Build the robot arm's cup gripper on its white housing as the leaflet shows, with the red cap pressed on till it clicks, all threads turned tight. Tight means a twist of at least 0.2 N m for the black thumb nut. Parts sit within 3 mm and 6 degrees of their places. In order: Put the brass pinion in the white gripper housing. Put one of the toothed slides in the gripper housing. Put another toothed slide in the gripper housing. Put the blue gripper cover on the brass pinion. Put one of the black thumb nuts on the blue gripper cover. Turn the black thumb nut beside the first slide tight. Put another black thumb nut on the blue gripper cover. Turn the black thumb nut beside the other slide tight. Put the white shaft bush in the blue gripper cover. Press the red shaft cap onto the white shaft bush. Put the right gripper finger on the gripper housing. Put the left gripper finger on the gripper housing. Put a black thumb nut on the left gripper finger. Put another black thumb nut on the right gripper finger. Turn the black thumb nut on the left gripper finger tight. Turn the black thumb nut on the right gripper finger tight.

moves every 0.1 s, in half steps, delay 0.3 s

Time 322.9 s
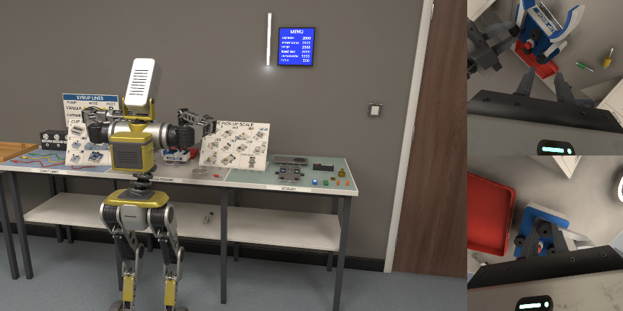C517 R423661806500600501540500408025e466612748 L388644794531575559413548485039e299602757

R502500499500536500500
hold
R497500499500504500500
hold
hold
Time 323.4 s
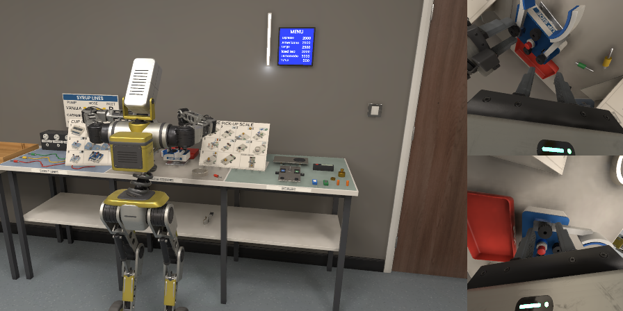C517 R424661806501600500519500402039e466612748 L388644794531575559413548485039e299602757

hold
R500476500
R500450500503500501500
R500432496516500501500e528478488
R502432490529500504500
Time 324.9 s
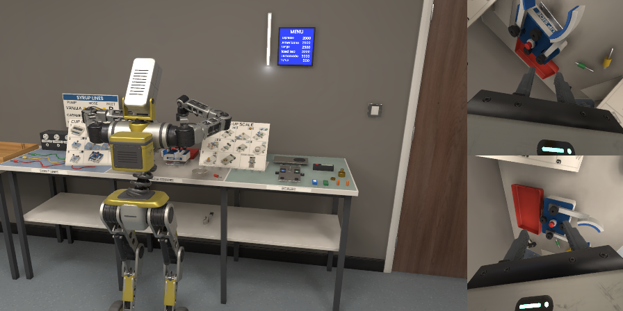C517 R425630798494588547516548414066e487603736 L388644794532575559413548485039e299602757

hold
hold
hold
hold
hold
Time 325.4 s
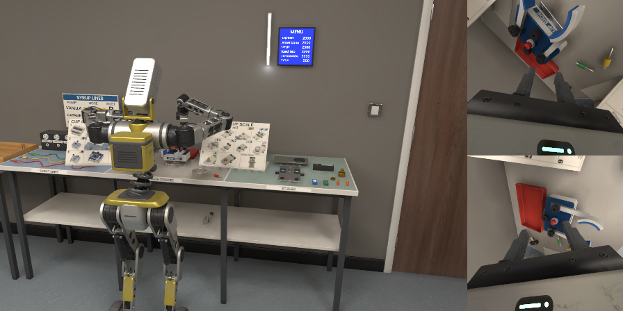C517 R425629797493587549515550415066e488603736 L388644794531575559413548485039e299602757

hold
hold
hold
hold
hold
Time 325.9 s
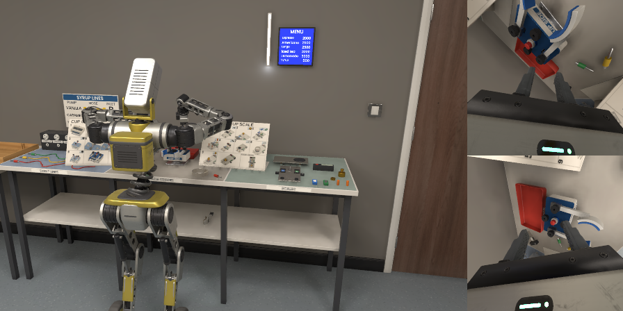C517 R425629797494587549515550415066e488603736 L388644794531575559413548485039e299602757

done
